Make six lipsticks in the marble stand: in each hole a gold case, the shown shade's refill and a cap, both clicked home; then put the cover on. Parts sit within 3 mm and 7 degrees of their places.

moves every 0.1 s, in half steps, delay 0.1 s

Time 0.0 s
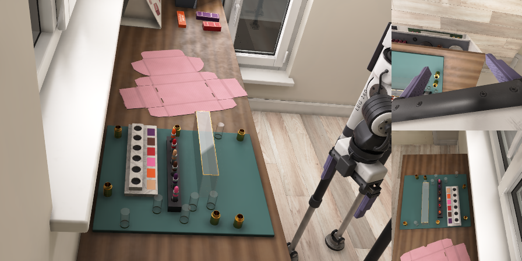C539 R606673413500600500540501408110e694635419

hold
B502502498
B507507492
B514514484
B520521476
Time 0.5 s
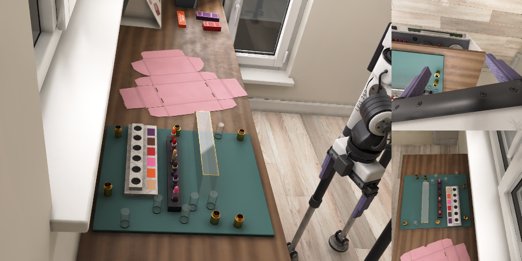C539 R604673413499600500538501408110e692635417

B526527469
B531532463
B536535459
B538537457
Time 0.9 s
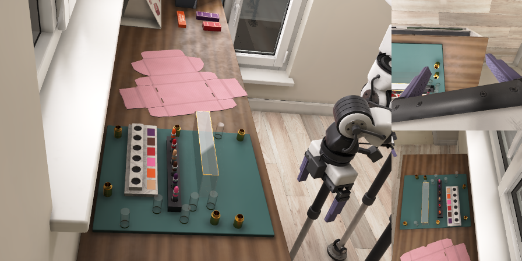C539 R587673408499600500529501404110e677635406

B539538456
B538538456
B536536458
B533533462
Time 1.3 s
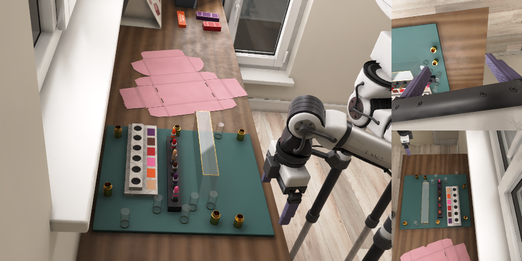C539 R563673405500600501516501401110e652635391

B529529467
B523524472
B517517479
B510510488
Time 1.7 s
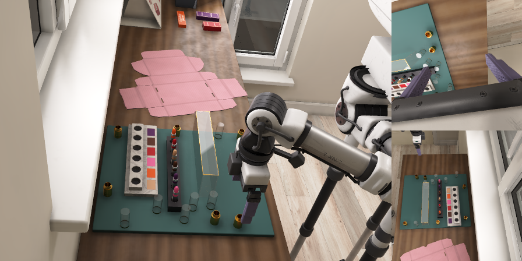C539 R546674404500600501507501400110e632635381

hold
hold
hold
hold
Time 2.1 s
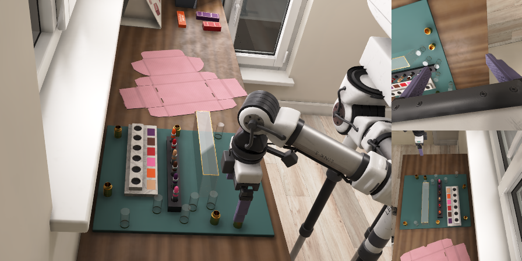C539 R544673405500600501506501400110e628635379

hold
hold
R501500502500500500460
R507500512500500500460
R515500526498500501460
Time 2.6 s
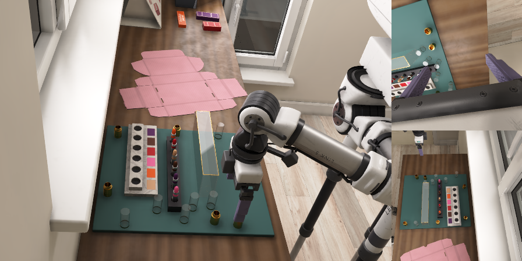C539 R544673405500600501506501400110e628635380

R528502547
R539508566500498500460
R542520573500498500460
R542534572501498497464
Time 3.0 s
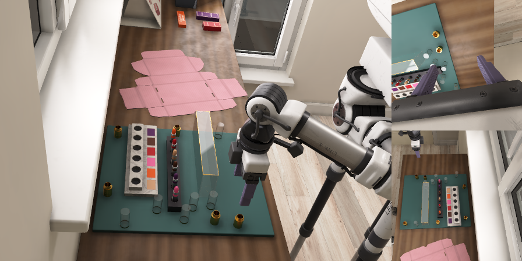C539 R549674414499600500506500400071e630635380

R535554561
R528572549
R520588533500500500500
R512596519e504538494
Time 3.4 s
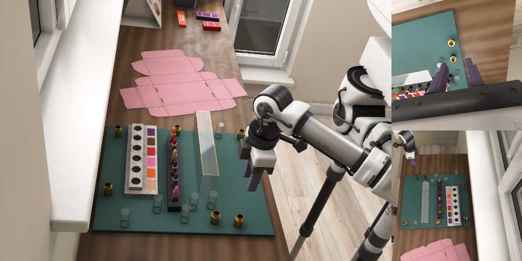C539 R557685428500600500507500400035e632638379

R506596509
R501590502
R500568500
R500540500
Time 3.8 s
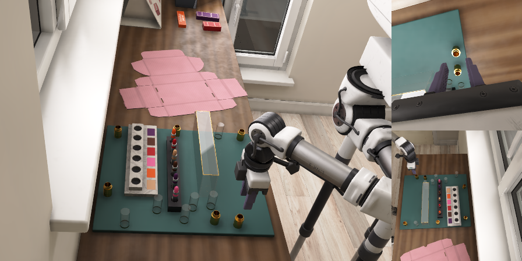C539 R559706430500600500507500400035e632647378

R500518500
hold
hold
hold
